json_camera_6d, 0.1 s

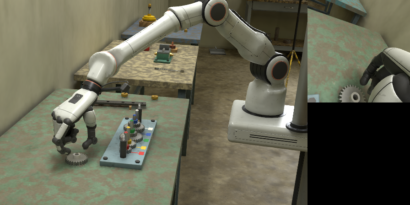R -239 154 1382, -3 97 24, -67 16 -72, 28, tips 24 32 154, 23 101 156, 9 62 105, -14 57 94, -30 55 85. Base. Camera 628, 5 -95 -32
{"arm": {"position": [-0.239, 0.154, 1.382], "rotation": [0.738, 0.186, -0.648, -0.674, 0.159, -0.722], "gripper": 0.028, "thumb": [0.024, 0.032, 0.154], "index": [0.023, 0.101, 0.156], "middle": [0.009, 0.062, 0.105], "ring": [-0.014, 0.057, 0.094], "little": [-0.030, 0.055, 0.085]}, "base": [0.000, 0.000, 0.000]}

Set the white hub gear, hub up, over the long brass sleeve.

{"arm": {"position": [-0.240, 0.157, 1.382], "rotation": [0.738, 0.186, -0.648, -0.674, 0.159, -0.722], "gripper": 0.019, "thumb": [0.025, 0.039, 0.155], "index": [0.024, 0.096, 0.156], "middle": [0.009, 0.062, 0.105], "ring": [-0.014, 0.057, 0.094], "little": [-0.030, 0.055, 0.085]}, "base": [0.000, 0.000, 0.000]}
